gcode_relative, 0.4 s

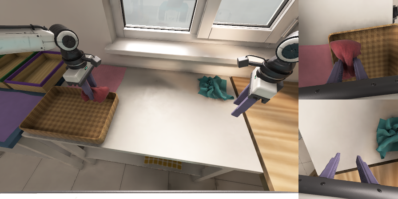R 427 -350 882, 0 0 -100, 86 -50 0, 52. L 517 252 858, 0 0 -100, -99 15 0, 27. Base. Head 0 52. Camera 145 0 1297, 61 0 -79, 0 -100 0

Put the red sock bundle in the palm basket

T2 G91 G1 X-0.1 Y-0.1 Z-54.1 A0.0 B0.0 C0.0 S39.5
